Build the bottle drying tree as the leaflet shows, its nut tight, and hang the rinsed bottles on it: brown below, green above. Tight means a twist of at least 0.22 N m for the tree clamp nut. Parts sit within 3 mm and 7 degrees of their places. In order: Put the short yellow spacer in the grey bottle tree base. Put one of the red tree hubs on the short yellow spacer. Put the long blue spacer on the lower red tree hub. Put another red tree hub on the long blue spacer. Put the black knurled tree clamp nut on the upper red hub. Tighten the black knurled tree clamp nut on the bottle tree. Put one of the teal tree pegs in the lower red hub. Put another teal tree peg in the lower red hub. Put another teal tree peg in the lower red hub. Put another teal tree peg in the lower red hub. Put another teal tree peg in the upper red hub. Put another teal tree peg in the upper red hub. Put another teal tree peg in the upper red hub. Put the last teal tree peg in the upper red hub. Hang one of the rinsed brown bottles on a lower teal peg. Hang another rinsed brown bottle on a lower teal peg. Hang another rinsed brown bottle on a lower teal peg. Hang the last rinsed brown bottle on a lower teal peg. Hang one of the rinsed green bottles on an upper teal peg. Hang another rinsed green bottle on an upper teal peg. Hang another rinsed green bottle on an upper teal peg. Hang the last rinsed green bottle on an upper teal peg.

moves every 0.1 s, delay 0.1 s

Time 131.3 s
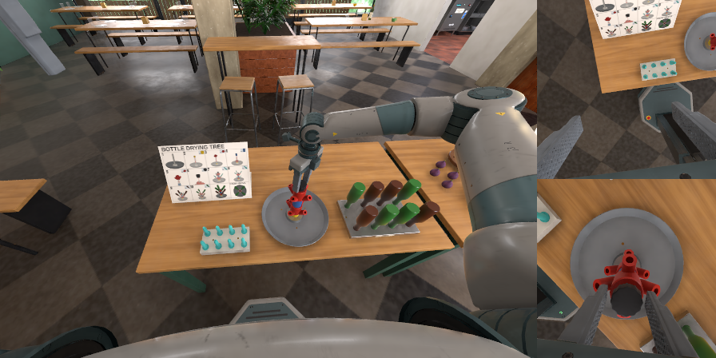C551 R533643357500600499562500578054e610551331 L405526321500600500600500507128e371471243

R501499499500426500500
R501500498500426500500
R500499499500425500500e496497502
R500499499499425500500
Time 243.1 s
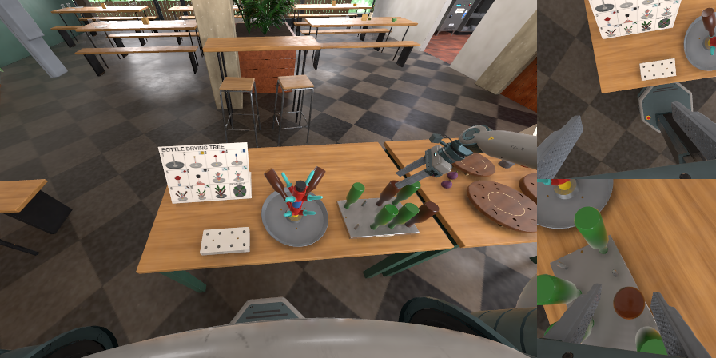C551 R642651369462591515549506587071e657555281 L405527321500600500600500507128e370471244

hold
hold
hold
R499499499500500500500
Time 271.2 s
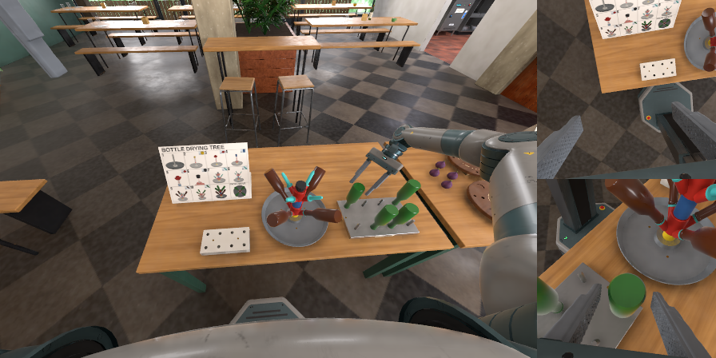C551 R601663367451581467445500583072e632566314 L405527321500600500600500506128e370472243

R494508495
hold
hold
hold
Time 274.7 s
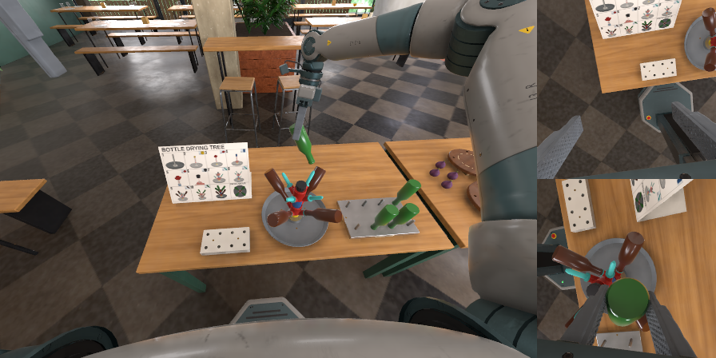C551 R525603387490598483527519594051e588516333 L405527321500600500600500506128e371472243

R435508516504522486500e411514515
R437513514504522485500e409522510
R442518510504521486500e413529507
R455522504504518488500e432531504
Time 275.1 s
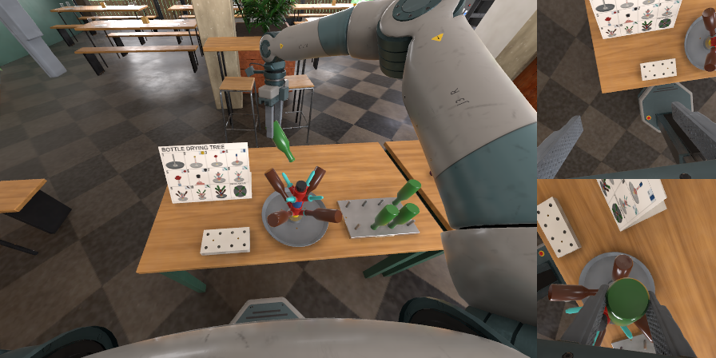C551 R504606392503599487551510585051e561518338 L405527320500600500600500506128e371471243

R471526497504515490500e455529503
R489523493503510494500e477519503
R500517491e492511503
R505510493e498507502
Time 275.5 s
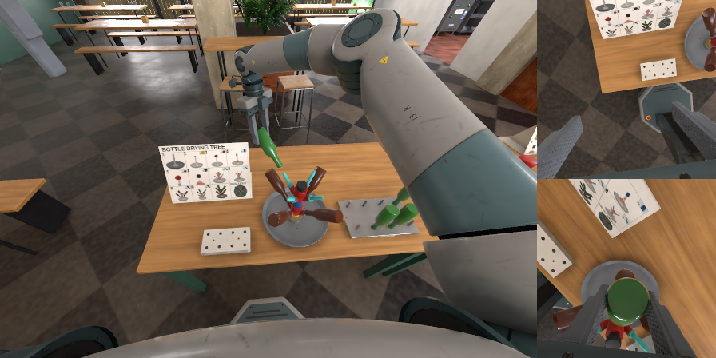C551 R495614392512599489565501576051e545526339 L405527320500600500600500506128e372471243

Re499507502
hold
R501499498500500499500
hold
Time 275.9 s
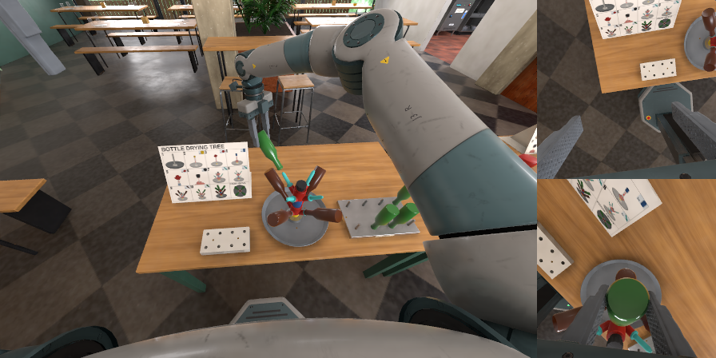C551 R495616391511599489566500575051e545526339 L405526320500600500600500507128e371471243

R501498498
R503501497499500500500
R505505494
R508510492499501500500
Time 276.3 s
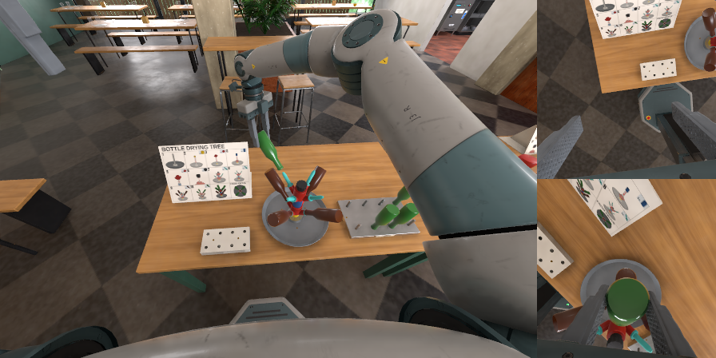C551 R495616391512599489566500575051e545526339 L405527320500600500600500507128e371471243

R510513490
R512516489
R515520486
R518523483e523511505
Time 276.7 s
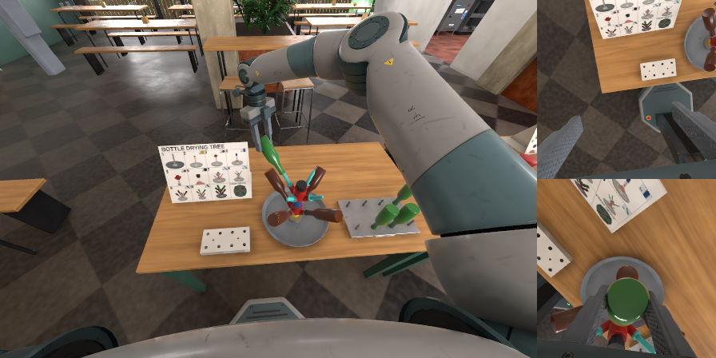C551 R498621388512599489566500575051e548527340 L405527320500600500600500506128e371471243

R520525483e527514505
R518523484
R514519487
R509512491500500501500
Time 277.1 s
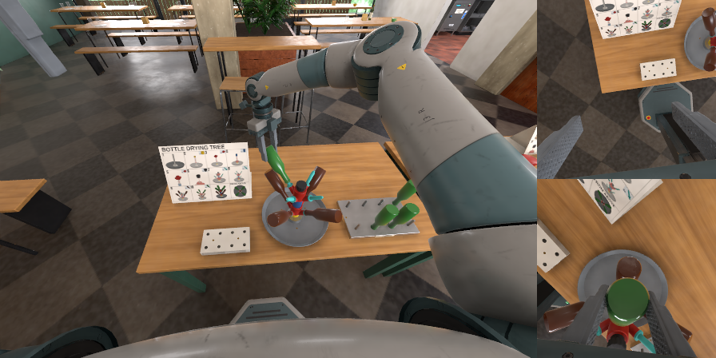C551 R504629384513598488566500575051e556530341 L405527320500600500600500506128e371471243

hold
hold
hold
hold
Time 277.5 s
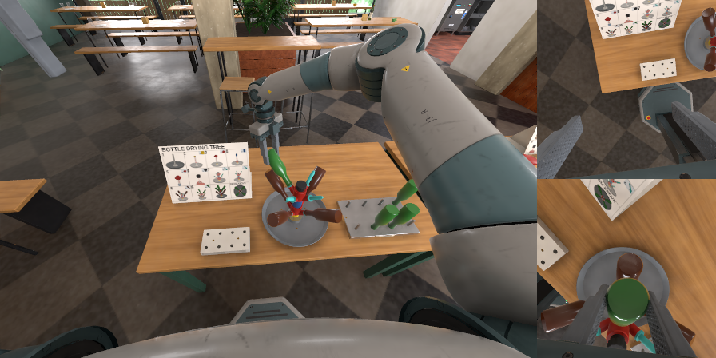C551 R505631382513598488566500575051e559531341 L405527321500600500600500507128e371472243

hold
R502501498500500501516
hold
R502499499
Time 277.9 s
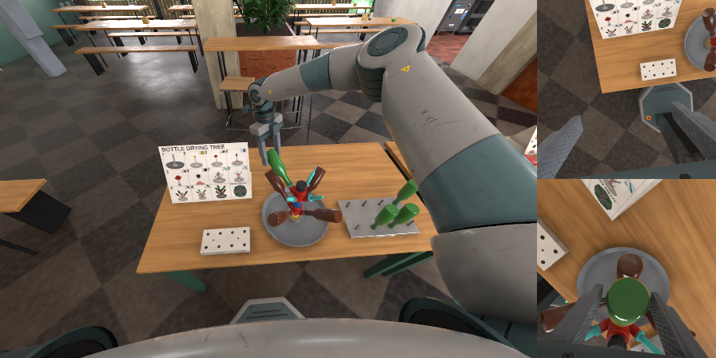C551 R505631382513598488566501575067e559531341 L405527321500600500600500506128e371471243

R501496500
R500491500
R499485500
R498475501
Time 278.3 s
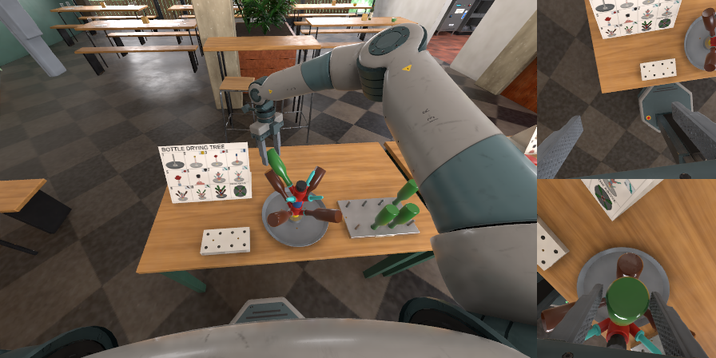C551 R505630382512599488566501575067e559531341 L405527320500600500600500506128e371471243

R498467502
R501466501500500501500
R507472499501499502500
R522484494501496503500
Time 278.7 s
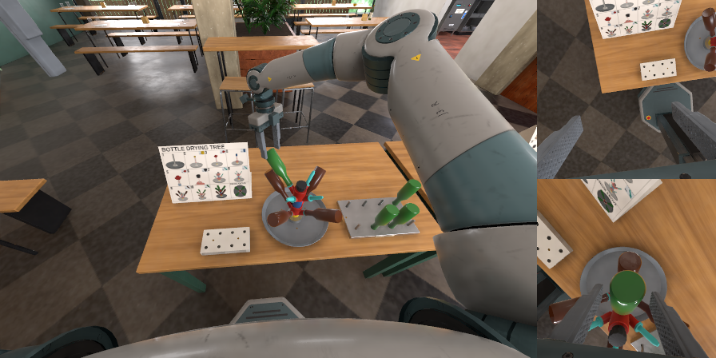C551 R504621383512599488566501575067e559526340 L405527320500600500600500506128e371471243

R537495488502493505500
R552503482502491506500e563489491
R561509478502490508500e574493487
R566513476502489509500e579498483
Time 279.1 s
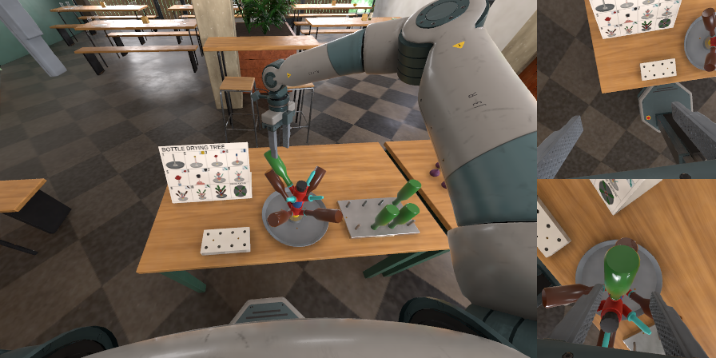C551 R516619380507599492560502580067e572522338 L405527321500600500600500506128e371471243

R567515475503489509500
R567517474503488509500
R566517474503488509500e582521471
R567518475502488509500e582529466
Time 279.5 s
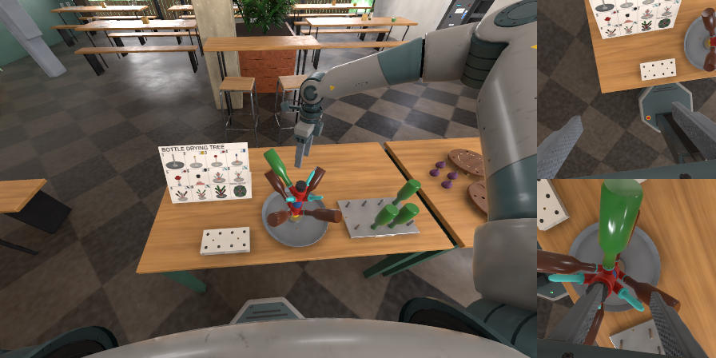C551 R536625372498600496549505587067e598521332 L405527321500600500600500507128e370472243

R567519475502489508500e579531461
R567519475502489508500e574530456
R567519474503489508504e568528452
R566519474503489508500
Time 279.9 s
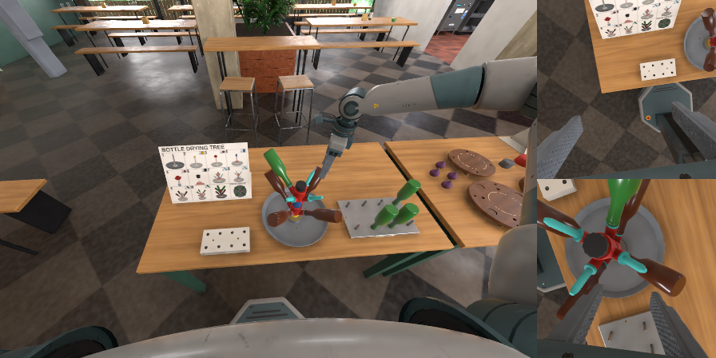C551 R557631365489599498537506593067e624530319 L405527321500600500600500506128e370472243

R566520474503489508500e560535444
R566520475502489508500
R566520475502488508500
R566520475503489508500
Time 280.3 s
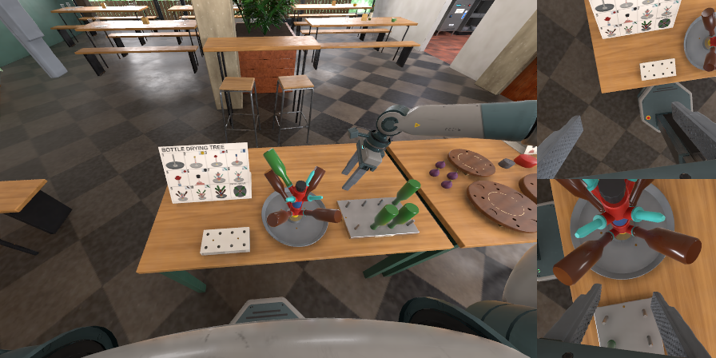C551 R578637357480598499524506597071e644540302 L405527321500600500600500507128e370472243

R566520475503489508500
R566519474503489508500
R566519474503488508500
R565519474503488508500
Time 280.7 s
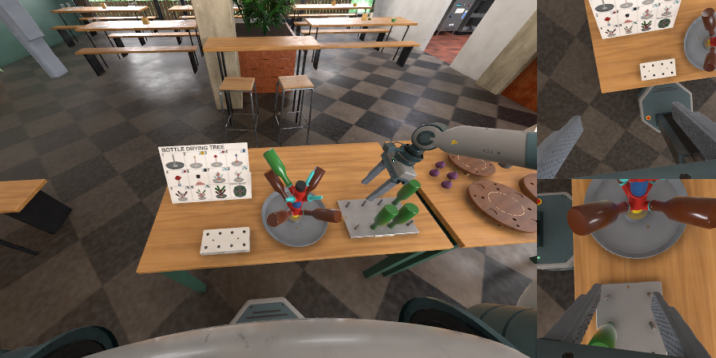C551 R599644349471596499512505599071e656548282 L405527321500600500600500507128e370472244

R564519475503489508500
R558517477503490507500
R551514480502491506500
R538510485502493505500
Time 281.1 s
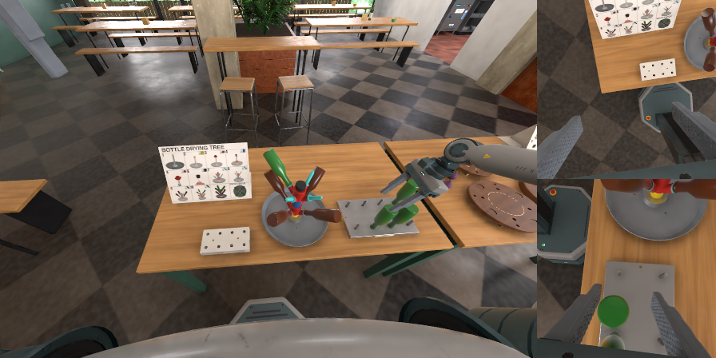C551 R619650342463593498499502600071e662553268 L405527321500600500600500507128e370472244

R526506489
R514504493501497501500
hold
hold
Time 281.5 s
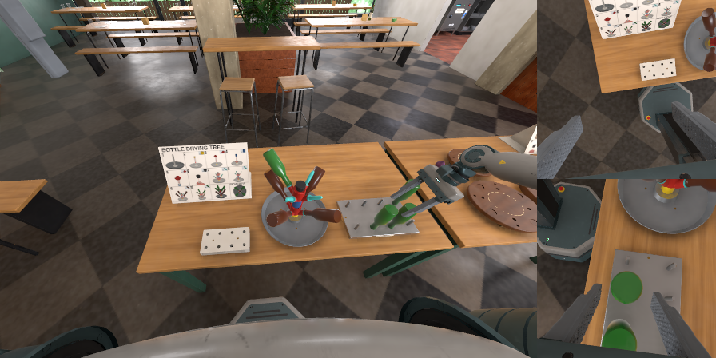C551 R628653339459591497494500600071e663555264 L405527321500600500600500507128e370472244

R500499499500500500500
hold
hold
hold
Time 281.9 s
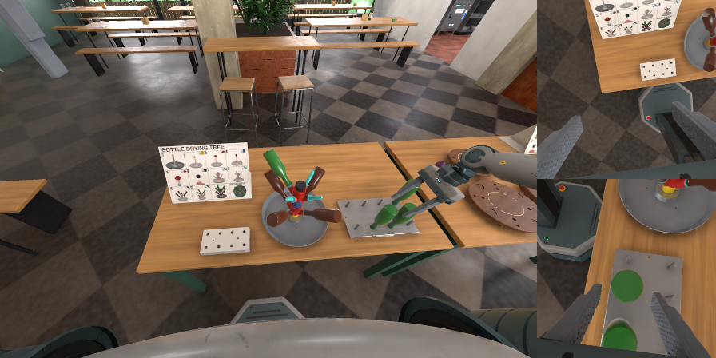C551 R628653338459591497493500600071e663555263 L405527321500600500600500507128e370472244

R497503498
R495508498
R491518498
R488526499e496502515
R486530499e494503520
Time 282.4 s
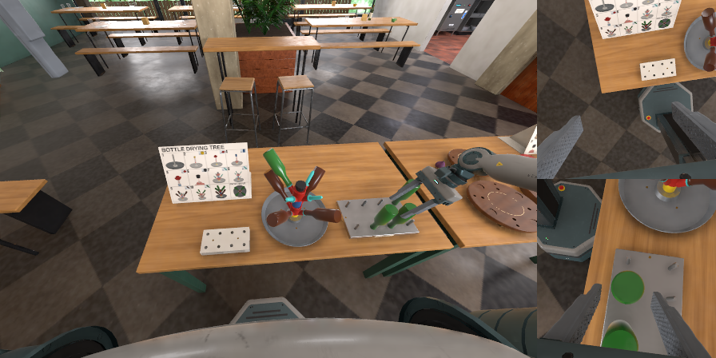C551 R627655338459591497494500600071e663555265 L405527321500600500600500506128e370472244

R486529499
R489523499
R492516498
R495509498
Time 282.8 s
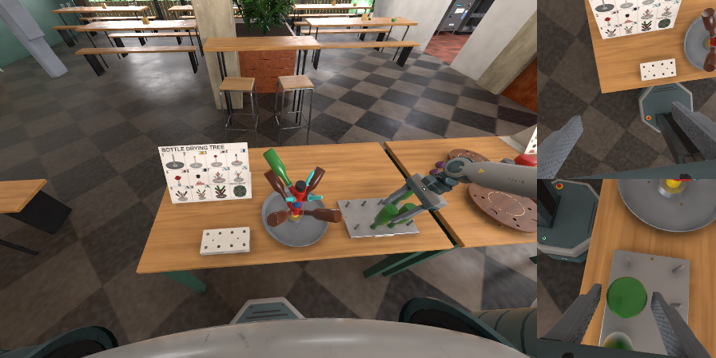C551 R623665338459591497493501600071e661556270 L405527321500600500600500507128e370472244

hold
hold
hold
R499499499500500500466
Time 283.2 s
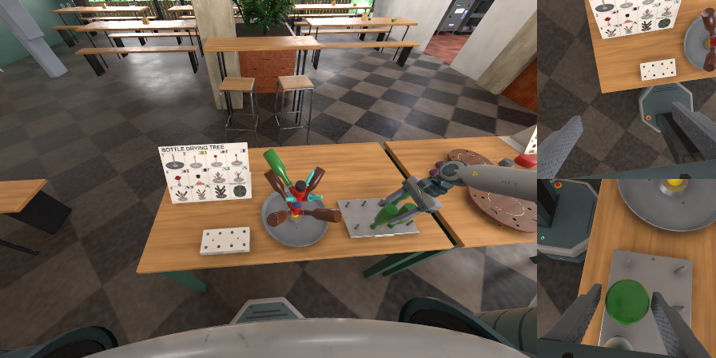C551 R622667338459591497494500600071e661557271 L405527321500600500600500506128e370472244

hold
hold
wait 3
R499492499
R499484499
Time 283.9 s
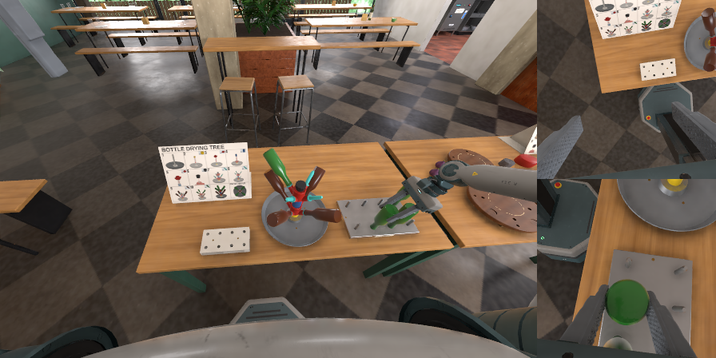C551 R622667338459591497494500600052e661557271 L405527321500600500600500507128e370472244

R499470499
R499458500
R497450501500501500500
R493447505498503501500
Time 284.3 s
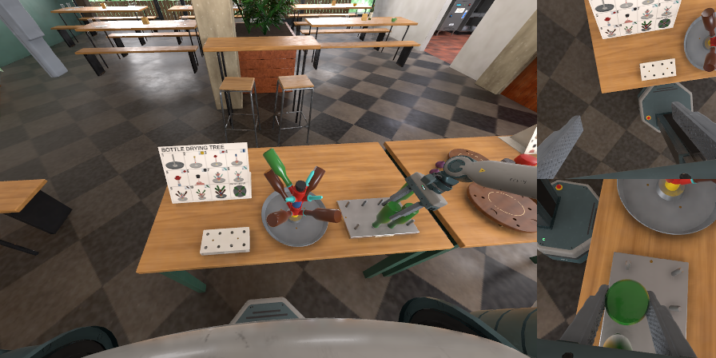C551 R622661338459591497494500600052e662555267 L405527321500600500600500507128e370472244

R485444512495505502500
R477442520492508504500
R470441527490511505500
R466441531489513506500
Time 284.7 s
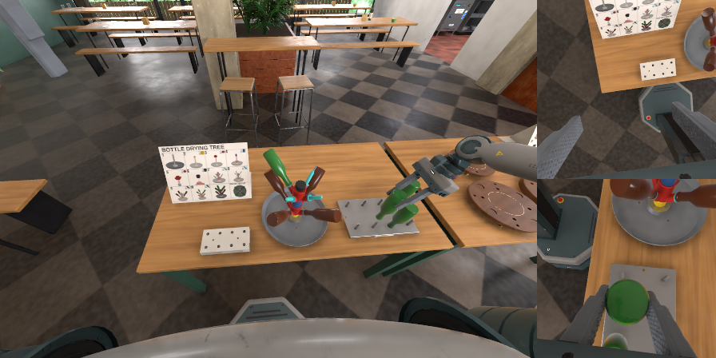C551 R619643342458591496499504600052e663553266 L405527321500600500600500507128e370472244

R463442534488514506500
R461444535487515506500e482481542
R458449538486516506500
R455456541485516506500
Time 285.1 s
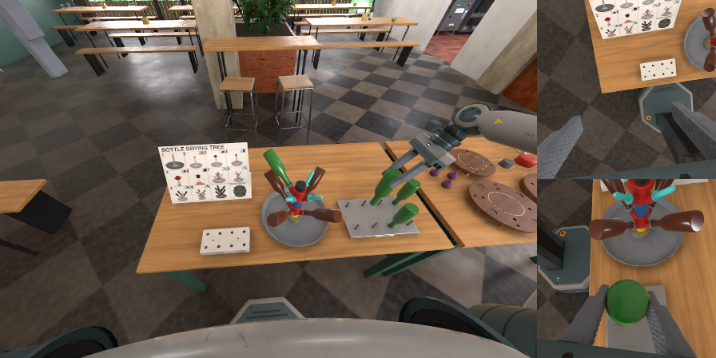C551 R608625352451587491513518598052e659548277 L405527321500600500600500506128e370472244

R451465545483517507500
R448473548481518507500
R447483550480519507500
R446490550480519506500e451502562
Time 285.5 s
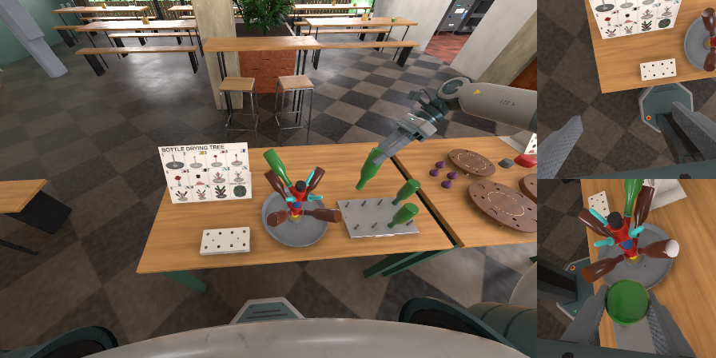C551 R594613366442580485528537588052e650544294 L405527321500600500600500506128e370472244

R446497550480519506500e447508560
R447502549480518506500e442513558
R452507544482516506500
R459509538484514505500
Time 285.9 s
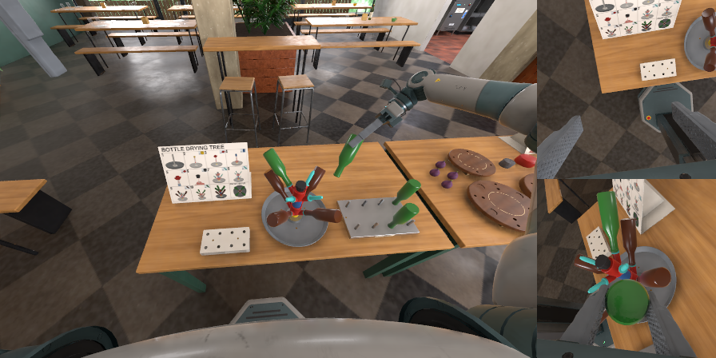C551 R577611383433572480541558570052e634545313 L405527321500600500600500506128e370472243

R470508528488511503500
R479505519492507502500
R488502509496504501500
hold
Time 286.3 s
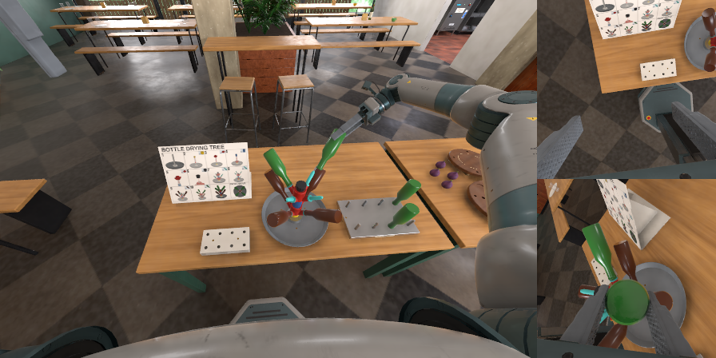C551 R566614394427565478546570554052e620551325 L405527320500600500600500506128e370472242

hold
hold
hold
hold
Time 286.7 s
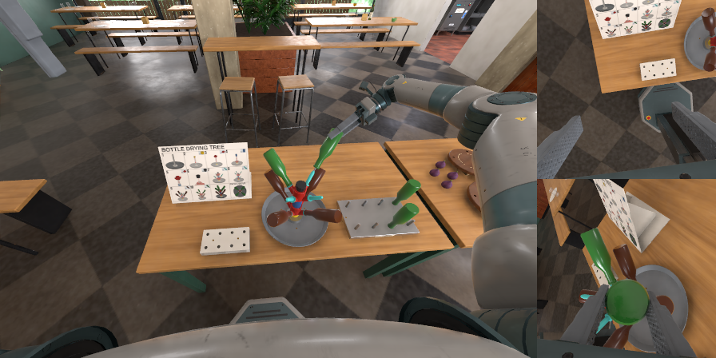C551 R564615395427565478547571552052e618552326 L405527320500600500600500506128e370472243

R497503496
R495508494
R493511491
R491513489
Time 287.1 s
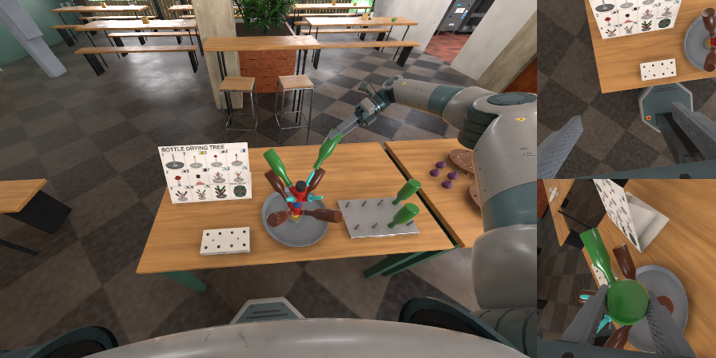C551 R564616394427565478547571552052e619552326 L405527321500600500600500507128e370472243

R488517486
R486522482
R485524480
R485524481
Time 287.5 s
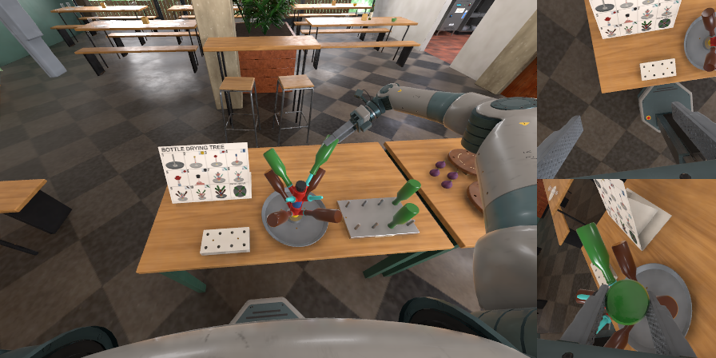C551 R560622391427564478547571552052e621554324 L405527320500600500600500506128e370472243

R487520484500500500500
R491515488
R495509493
R498504496
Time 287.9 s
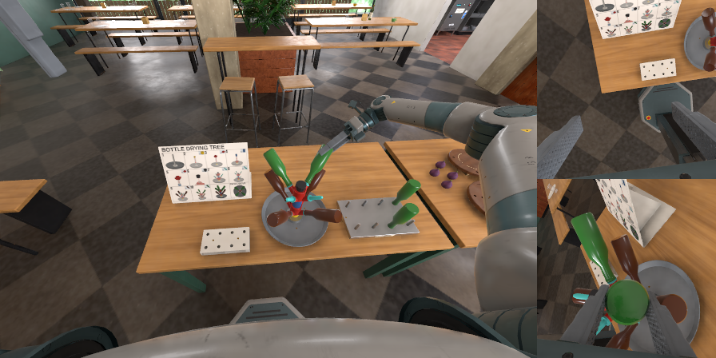C551 R556629386427564478547571552052e624557322 L405527321500600500600500507128e370472243

hold
hold
R500501498501500499516
hold
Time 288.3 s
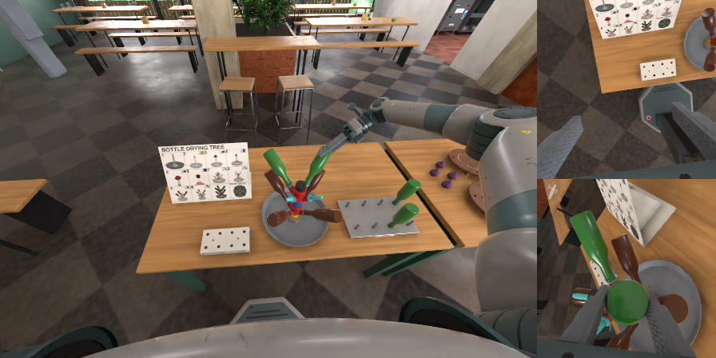C551 R556629386426564478546572552052e624557322 L405527321500600500600500507128e370472243

R500499499
R502497499500500500500
R505494500
R510490502
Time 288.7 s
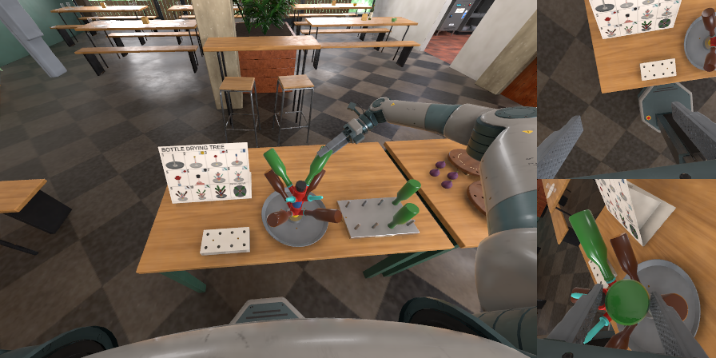C551 R556630385427564478547571552068e624557322 L405527321500600500600500506128e370472243

R520481505e498493502
R531473507e499489501
R543473503503498500500e505488497
R551478497506495499500
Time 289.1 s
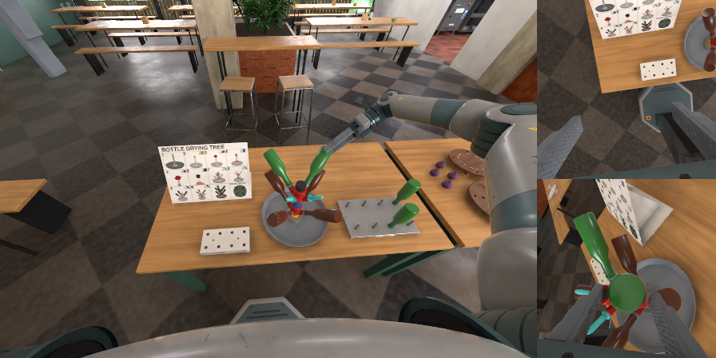C551 R563624387427564478547571552068e625555321 L405527321500600500600500507128e370471243

R560491486510492499500
R565501477513489499500
R567511469515488499500
R566517465516486499500
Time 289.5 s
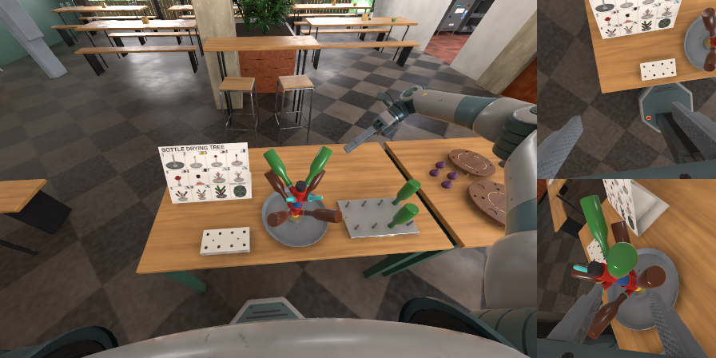C551 R582621383429567479542564564068e631552316 L405527321500600500600500506128e370472243

R565522463517486499500
R563524462517486498500e531505465
R562525462518486498500e530505463
R560526461518485498500e527506464
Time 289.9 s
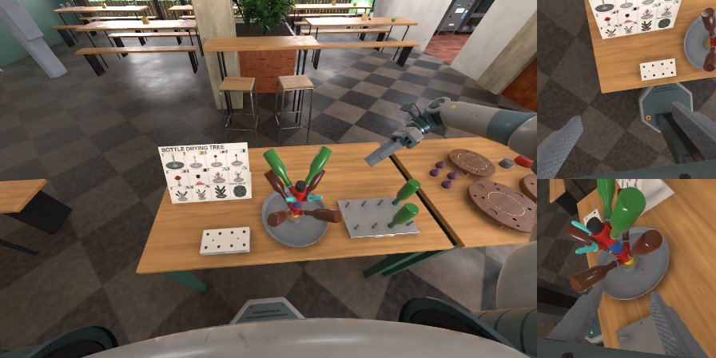C551 R602629372433572482532550580068e643554304 L405527321500600500600500507128e370472243

R560527461518485498500e525508464
R559528461518485499504e522507464
R559529460518486498500e522510464
R558530460517486498500e518508465
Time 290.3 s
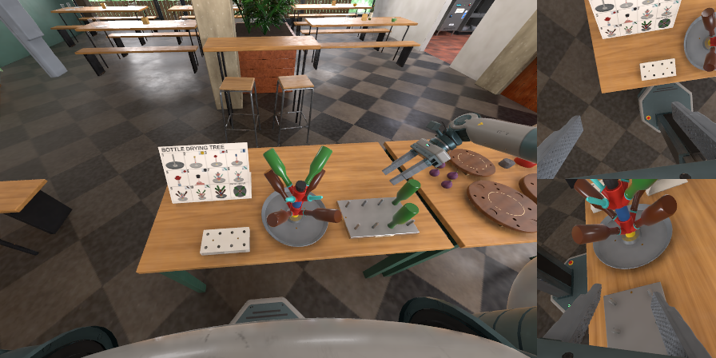C551 R622638360437576487519532593072e652556291 L405527321500600500600500506128e370472243

R557530460517486498500
R556529461517486498500
R551527464516487498500
R545523468514488498500
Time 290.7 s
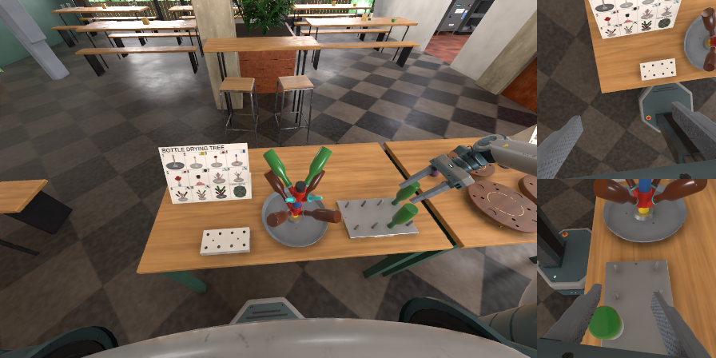C551 R640648348440579492504513599072e657559280 L405528321500600500600500506128e370472244

R533516476511491499500
R523511484508494499500
R512505490
R505502495
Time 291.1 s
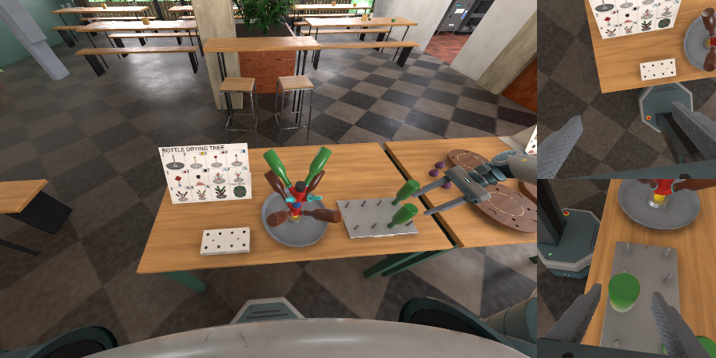C551 R651654341441581496495501600072e660561274 L405528321500600500600500506128e369472244

hold
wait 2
R497502499
R494507499
R487516498
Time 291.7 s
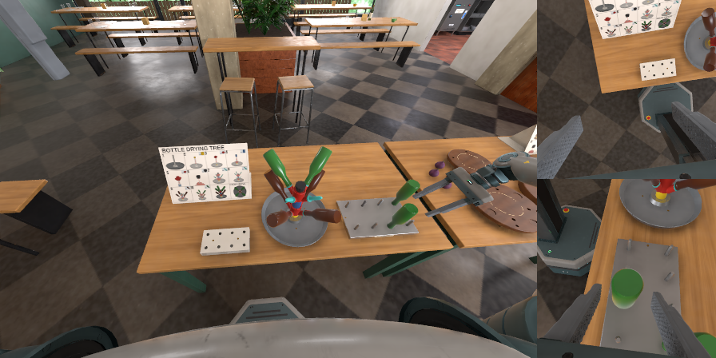C551 R652655340441581496494500600072e660562273 L405528321500600500600500507128e369472244

R482524498
R480527498
R480527497
R484521498
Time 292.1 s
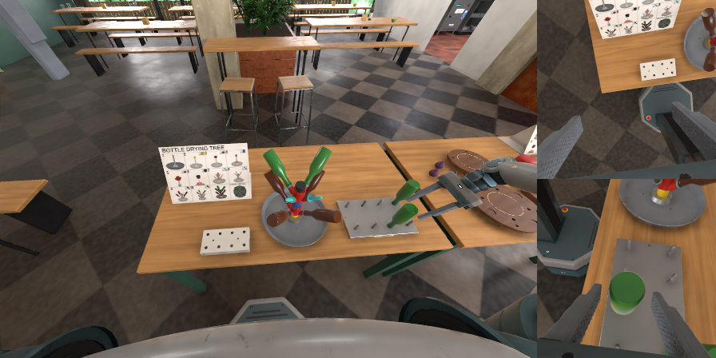C551 R647662340441581496494500600072e659564274 L405528321500600500600500506128e370472244

R487515498
hold
hold
hold
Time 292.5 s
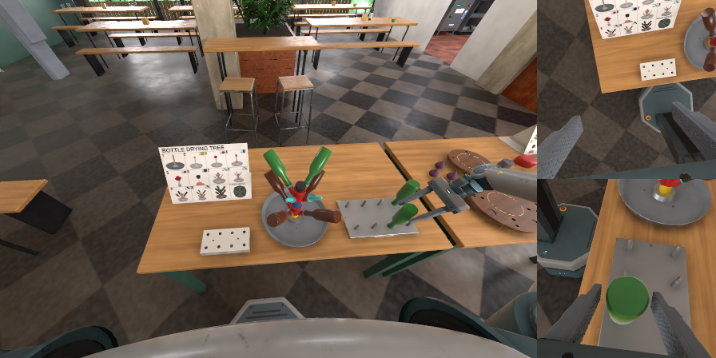C551 R643668340441581496494500600072e659566275 L405528321500600500600500506128e370472244

hold
R499499499500499500466
hold
hold
